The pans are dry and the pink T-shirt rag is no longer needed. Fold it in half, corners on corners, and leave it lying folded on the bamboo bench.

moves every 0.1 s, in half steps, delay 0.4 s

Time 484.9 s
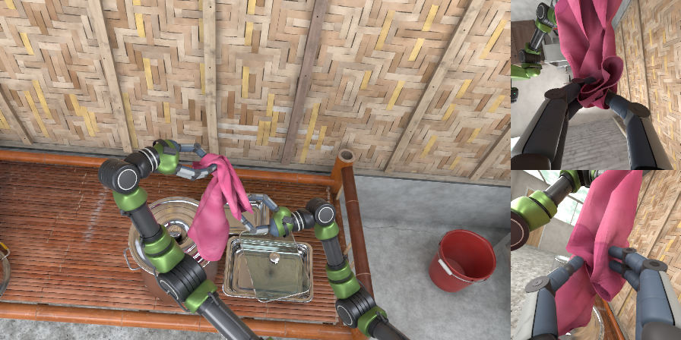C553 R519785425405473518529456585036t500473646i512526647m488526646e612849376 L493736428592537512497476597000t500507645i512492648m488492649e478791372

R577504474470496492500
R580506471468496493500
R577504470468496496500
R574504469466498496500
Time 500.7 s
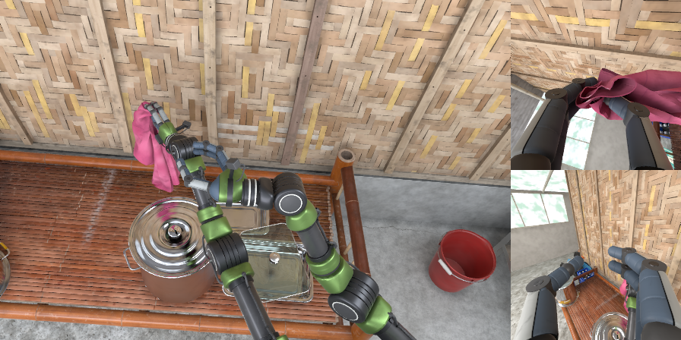C553 R484704407422496563563500578035t500473646i512526647m488526646e587770353 L439784519444479580488598517000t500506644i512494647m488492648e508803396

R502564496e496568505 L503562494e500560500
R502560496e499560503 L504556495e500554500
R504554495e501554502 L504554495e500550500
R504554495e503550501 L504552495e500548500
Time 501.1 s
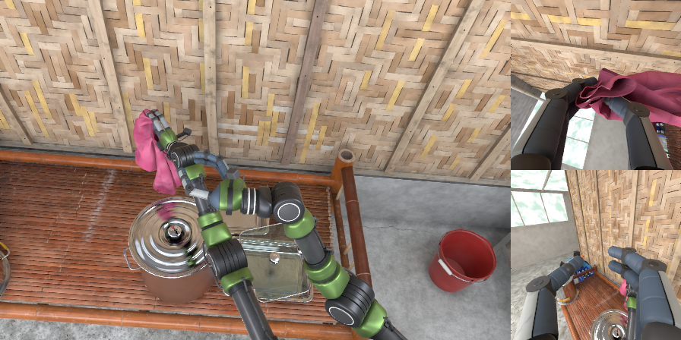C553 R484715407422496563563500578035t500473646i512526647m488526646e587781354 L439795519444479580488598517000t500506644i512494647m488492648e508814396

R504552495e503550501 L502552496e500548500
R502554496e503550501 L501552495e500548500
R502552496e503550501 L501550495e500548500
R502552496e503550501 L503550494e500550500
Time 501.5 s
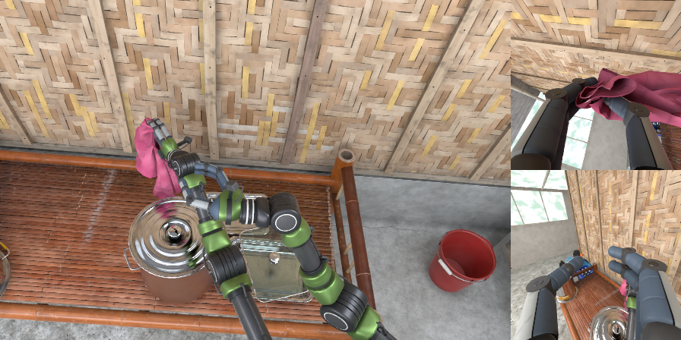C553 R484724407422496563563500578035t500473646i512526647m488526646e586792354 L439804519444479580488598517000t500506644i512494647m488492648e508825396

R504550495e503548501 L504548495e500548500
R504552495e503550501 L504550495e500548500
R505552497e503550501 L504550495e500546500
R503554498e503550501 L502552496e500548500
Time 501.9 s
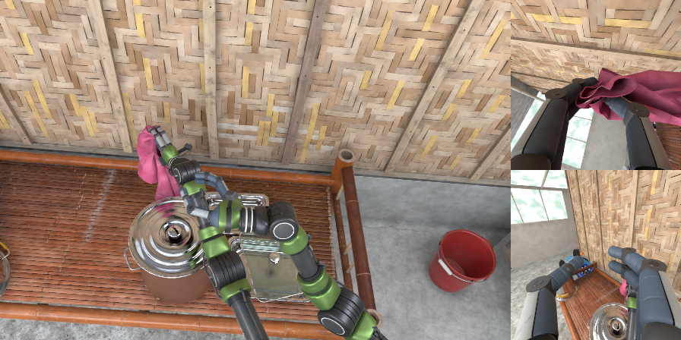C553 R484735407422496563563500578035t500473646i512526647m488526646e586801354 L439814519444479580488598517000t500506644i512494647m488492648e508834396

R503552498e503550501 L502552496e500548500
R502552496e503548501 L502550496e500548500
R504544495e506538499 L501542495e500542500
R504536495e510526497 L503532494e499530498
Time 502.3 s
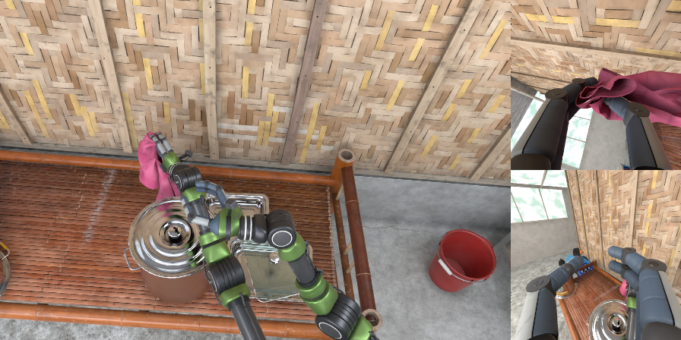C553 R484743407422496563563500578035t500473646i512526647m488526646e586810354 L439823519444479580488598517000t500506644i512494647m488492648e508843396

R504522495 L503518494
L504506495
hold
R502500496
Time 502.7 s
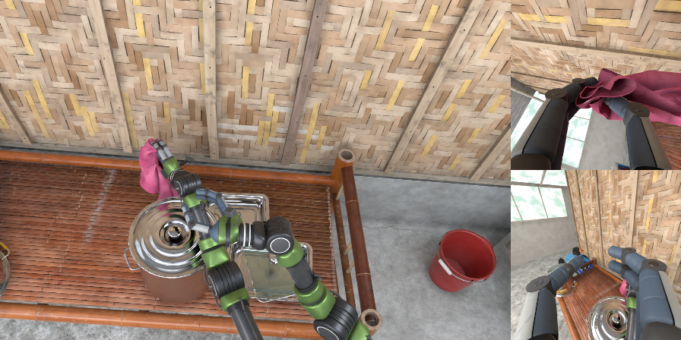C553 R484751407422496563563500578035t500473646i512526647m488526646e587818353 L439831519444479580488598517000t500506644i512494647m488492648e508851396

hold
hold
hold
hold
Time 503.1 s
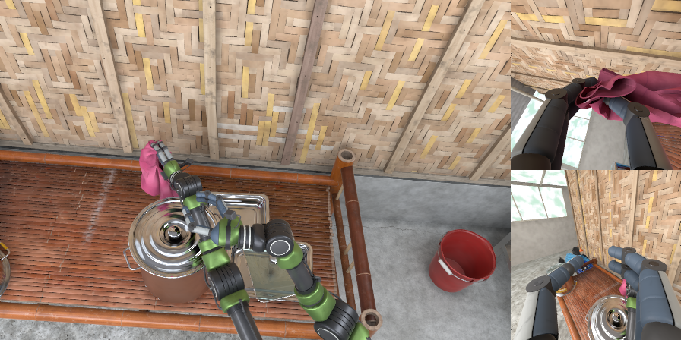C553 R484753407422496563563500578035t500473646i512526647m488526646e587819353 L439832519444479580488598517000t500506644i512494647m488492648e508853396

hold
hold
hold
hold
hold
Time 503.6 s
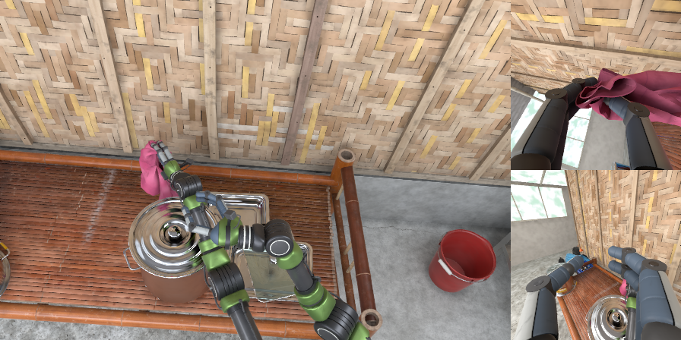C553 R484753407422496563563500578035t500473646i512526647m488526646e587819353 L439832519444479580488598517000t500506644i512494647m488492648e508853396

hold
hold
hold
hold
hold
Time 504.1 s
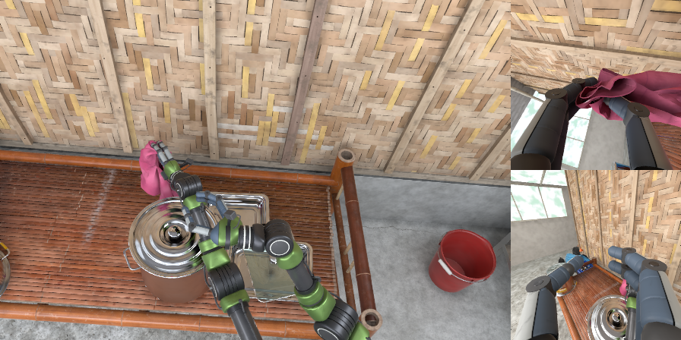C553 R484753407422496563563500578035t500473646i512526647m488526646e587819353 L439832519444479580488598517000t500506644i512494647m488492648e508853396

hold
L489518488495498496500
L473538481490498494500
L456552472486496492500
L450552464488496491500
L448546458487494489500
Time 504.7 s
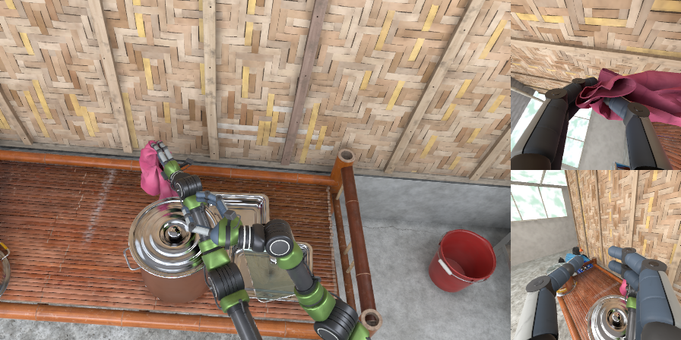C553 R484753407422496563563500578035t500473646i512526647m488526646e587819353 L439832519444479580488598517000t500506644i512494647m488492648e508853396

L446542455487494489500
L445534453484492488500
L443532449487492489500
L442528448488492491500
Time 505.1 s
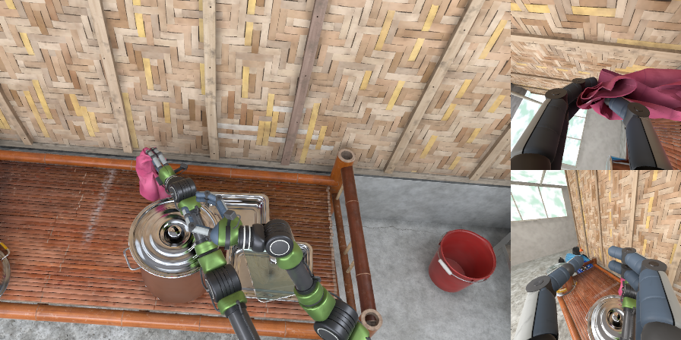C553 R484753407422496563563500578035t500473646i512526647m488526646e587819353 L431841514441488580493599510000t500506644i512494647m488492648e504856394

L442526448489494493500
L441522449492492493500
L440520447494492494500
L440518447496490498500
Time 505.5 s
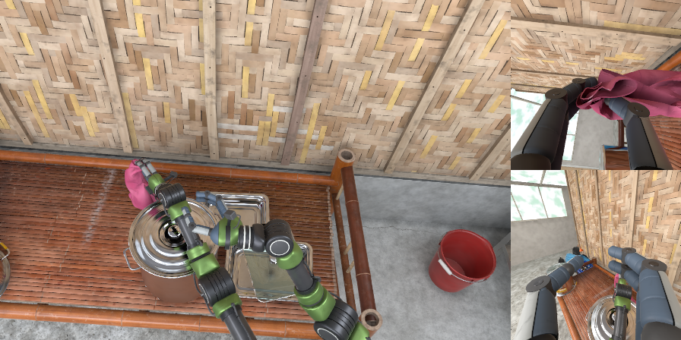C553 R485753407422496563563500578035t500473646i512526647m488526646e587819353 L420849505437500577500600500000t500506644i512494647m488492648e499856391

L440518447496490498500
L440516447496490498500
L439516445498490497500
L439516445499492498500
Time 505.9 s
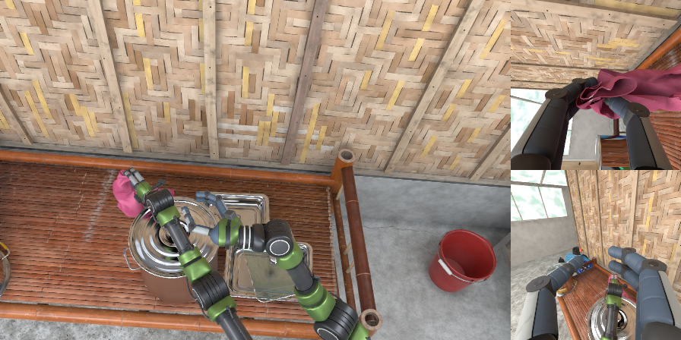C553 R484753407422496563563500578035t500473646i512526647m488526646e587819353 L410853498434505575503600496000t500506644i512494647m488492648e494856388

L441518444499492498500
L442520446499492498500
L443522445499492498500
L445522444499492498500
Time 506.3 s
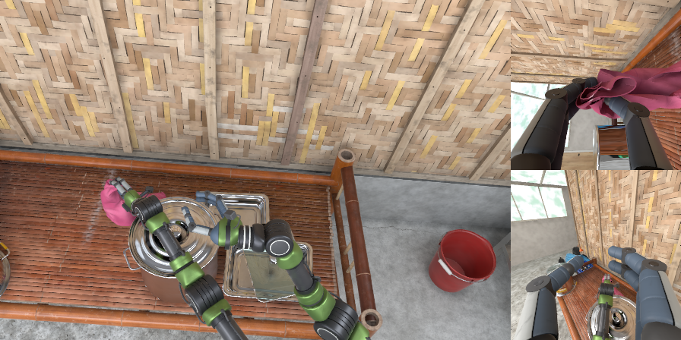C553 R484753407422496563563500578035t500473646i512526647m488526646e587819353 L399856489430507571505600495000t500506644i512494647m488492648e489857385

L444524442
L446526441500494500500
L446526441500494500500
L447524443501494502500
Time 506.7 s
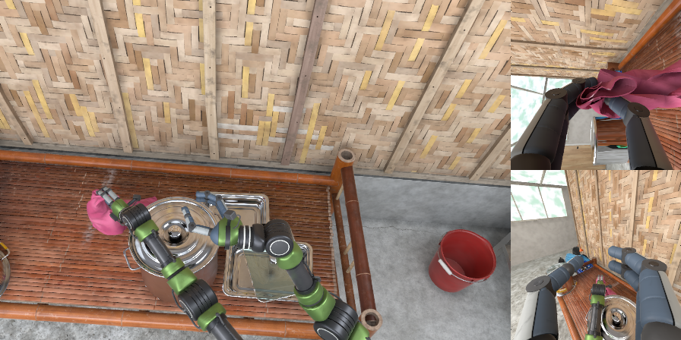C553 R484753407422496563563500578035t500473646i512526647m488526646e587819353 L388860480427509567507600494000t500506644i512494647m488492648e485857381

L446522441501494502500
L447524440501492502500
L449526439502492503500
L452526440506492506500
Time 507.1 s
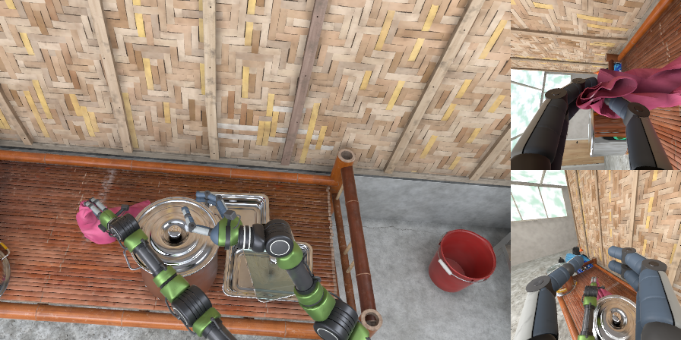C553 R484753407422496563563500578035t500473646i512526647m488526646e587819353 L377866470424509564507600494000t500506644i512494647m488492648e480860376

L451526438507490508500
L451524438508490509500
L450522436507490512500
L453522437506490510500
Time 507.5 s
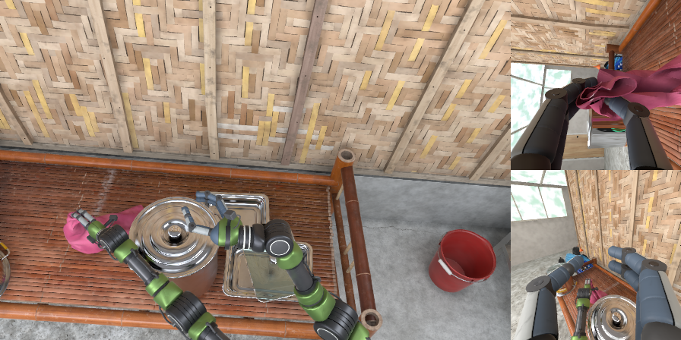C553 R484753407422496563563500578035t500473646i512526647m488526646e587819353 L368870461421507561506600495000t500506644i512494647m488492648e476864371

L453524437505490509500
L456520440507492508500
L464518445506494506500
L478512462
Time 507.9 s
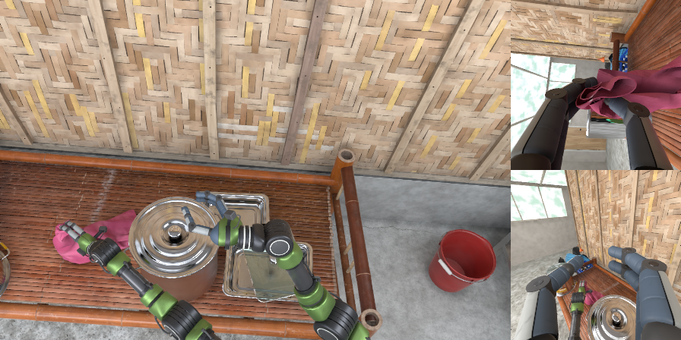C553 R484753407422496563563500578035t500473646i512526647m488526646e587819353 L359875450418500557500600500000t500506644i512494647m488492648e473871367

L491504480501498502500
hold
hold
hold
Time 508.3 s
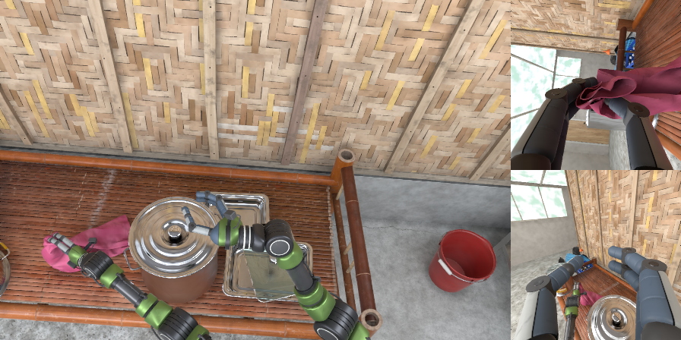C553 R484753407422496563563500578035t500473646i512526647m488526646e587819353 L351879440415495553496600503000t500506644i512494647m488492648e471874362

hold
hold
hold
hold
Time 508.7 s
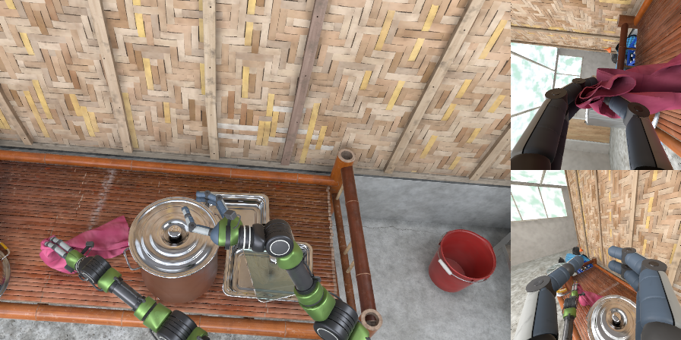C553 R484753407422496563563500578035t500473646i512526647m488526646e587819353 L350880439415495553496600503000t500506644i512494647m488492648e471874362

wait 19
L493514488506498503500
L482530480512498505500
L478546469513496502500
L483546466511494496500
L491542464505494488500
L499534466499494482500
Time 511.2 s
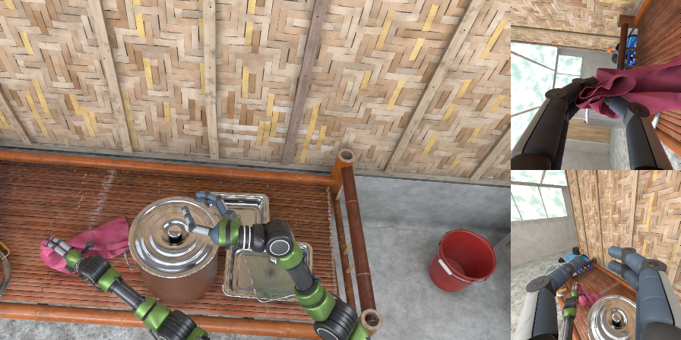C553 R485753407422496563563500578035t500473646i512526647m488526646e587819353 L350881439415493552495600505000t500506644i512494647m488492648e470874362

L508524470495494480500
L517518474493494479500
L523516475491494480500
L529518474488494479500
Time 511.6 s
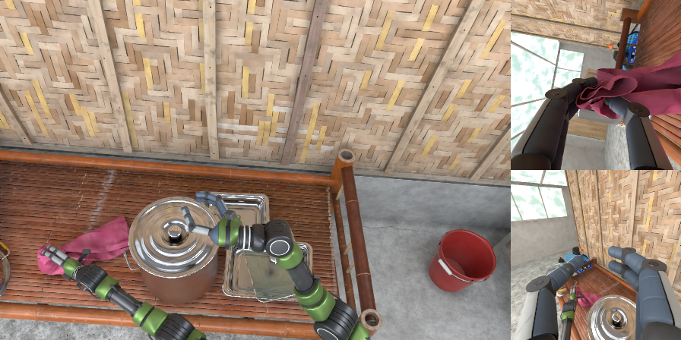C553 R484753407422496563563500578035t500473646i512526647m488526646e587819353 L346890433413495549499600509000t500506644i512494647m488492648e469875359

L539520471489494481500
L546526467489494481500
L549530465487496482500
L548534468486498483500
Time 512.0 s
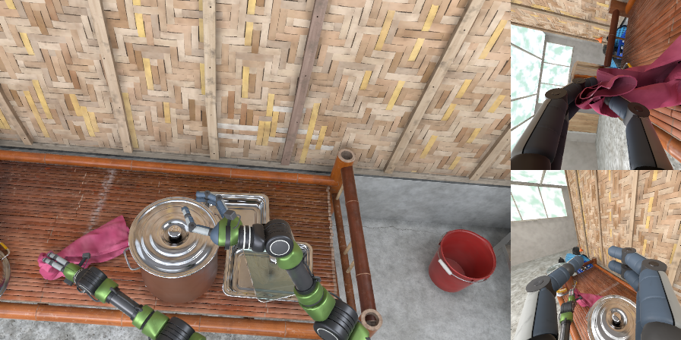C553 R484753407422496563563500578035t500473646i512526647m488526646e587819353 L349894429411508546512599505000t500506644i512494647m488492648e470882358

L548536471487500485500
L546538472487500485500
L545536474488500486500
L542532476489498488500
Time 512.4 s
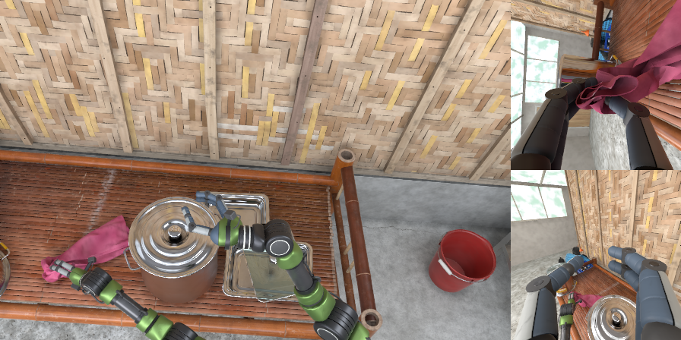C553 R484753407422496563563500578035t500473646i512526647m488526646e587819353 L357900423412522542523597497000t500506644i512494647m488492648e473893357

L531522485
L516510491
L505502497499500498500
hold
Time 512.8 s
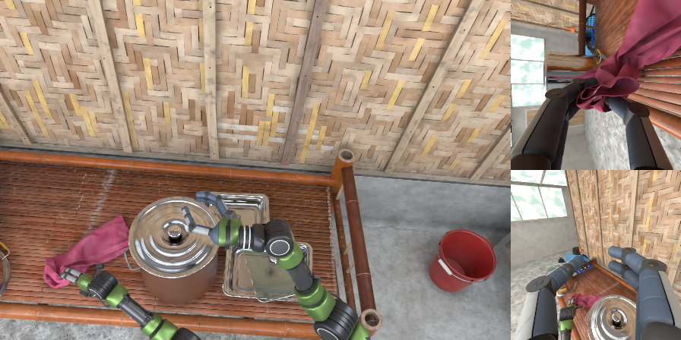C553 R484753407422496563563500578035t500473646i512526647m488526646e587819353 L364906419414531541530595491000t500506644i512494647m488492648e477900355

L501496497
hold
L505500497
L518514492498502497500
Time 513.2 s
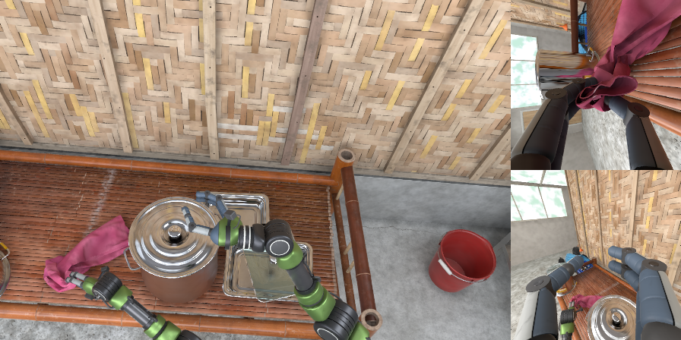C553 R484753407422496563563500578035t500473646i512526647m488526646e587819353 L366909418415534539532594489000t500506644i512494647m488492648e478902355

L533530486493504492500
L541542483491506492500
L541546483491506492500
L540550486492506491500
L536550486493508488500
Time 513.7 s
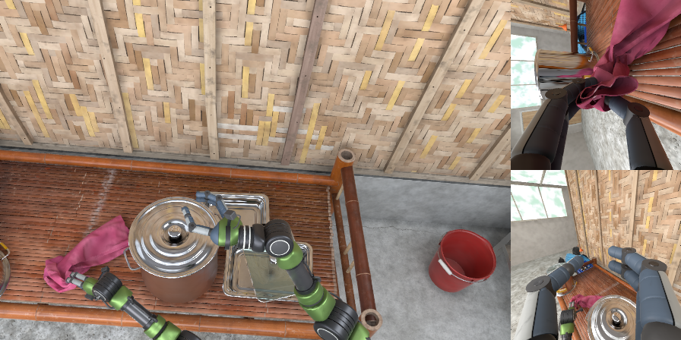C553 R484753407422496563563500578035t500473646i512526647m488526646e587819353 L368910417415535540533593488000t500506644i512494647m488492648e479904354

L533546488497512486500
L526544490499516487500
L525544491501518486500
L523550492501516486500
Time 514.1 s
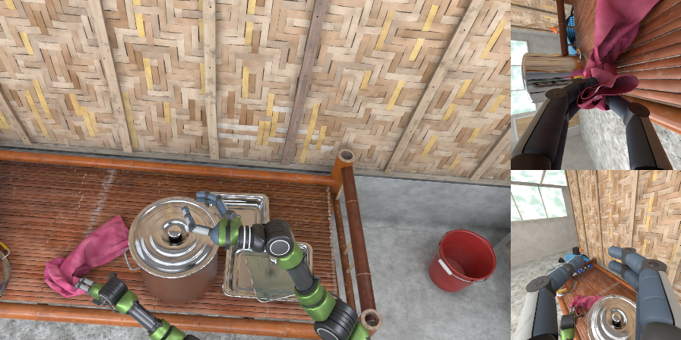C553 R484753407422496563563500578035t500473646i512526647m488526646e587819353 L375919415419542541538591482000t500506644i512494647m488492648e482911353

L523552492499514487500
L519548494499512489500
L513532495
hold
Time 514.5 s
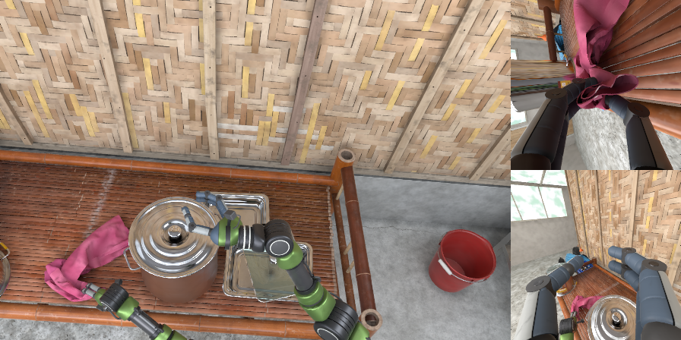C553 R484753407422496563563500578035t500473646i512526647m488526646e587819353 L380927414427549547543587477000t500506644i512494647m488492648e483914350

hold
L502496499
hold
hold
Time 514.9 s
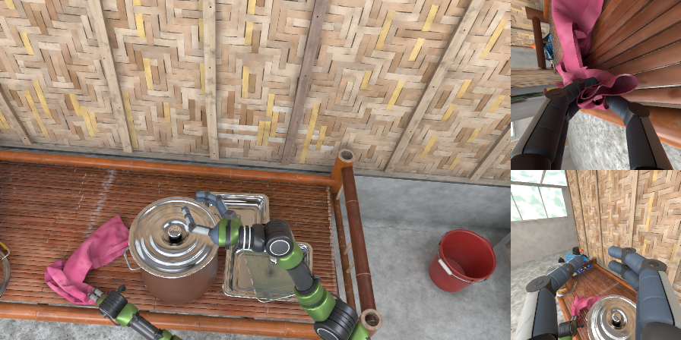C553 R484753407422496563563500578035t500473646i512526647m488526646e587819353 L383935413433553551547584474000t500506644i512494647m488492648e484916348

hold
L501496502
L499496503
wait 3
L504490495503512501500
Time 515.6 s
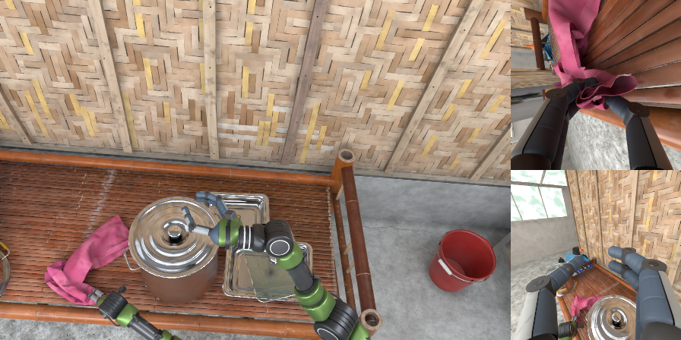C553 R484753407422496563563500578035t500473646i512526647m488526646e587819353 L382935413433553551547584474000t500506644i512494647m488492648e484916348

L506482494504522502500
L508474491506532503500
L510470490505536504500
L514470488505538504500
L515470489506540506500
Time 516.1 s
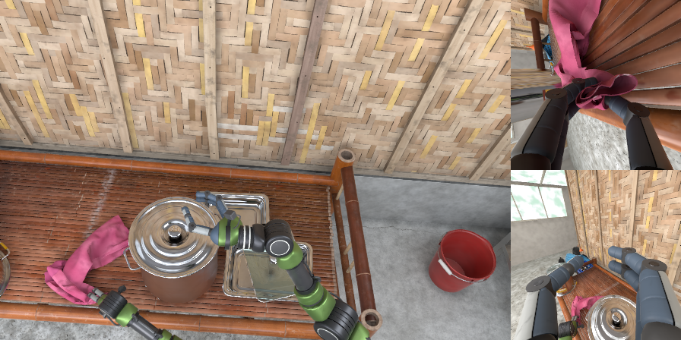C553 R484753407422496563563500578035t500473646i512526647m488526646e587819353 L383935413435553554546585473000t500506644i512494647m488492648e483916347

L516470488506540503500
L518470487508538502500
L522468485510538497500
L526470485511538496500
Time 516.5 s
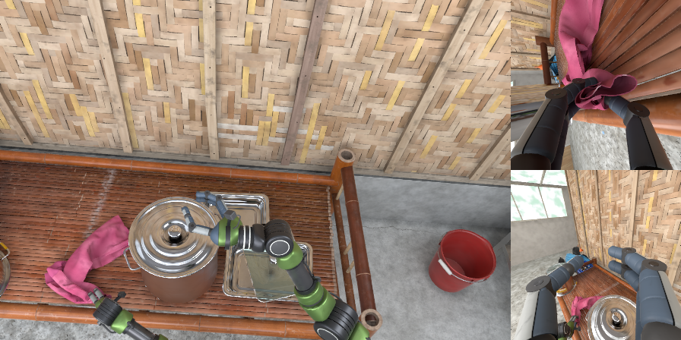C553 R484753407422496563563500578035t500473646i512526647m488526646e587819353 L385930412446550568537586466000t500506644i512494647m488492648e481916344

L528468484511538496500
L530470483511536496500
L528474484510532497500
L526478485511528499500
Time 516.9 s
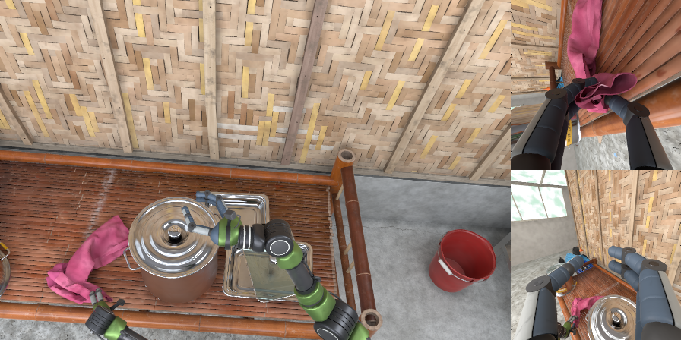C553 R484753407422496563563500578035t500473646i512526647m488526646e587819353 L388926410464546581529588463000t500506644i512494647m488492648e478914340

hold
hold
hold
L502496499500502500500
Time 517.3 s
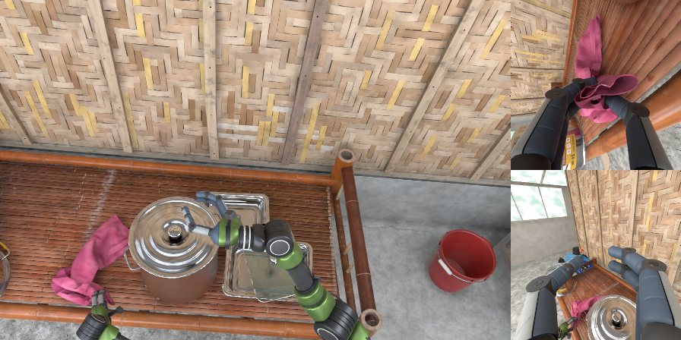C553 R484753407422496563563500578035t500473646i512526647m488526646e587819353 L394921408482541590523590463000t500506644i512494647m488492648e475912337

hold
hold
hold
L489470504504492502500
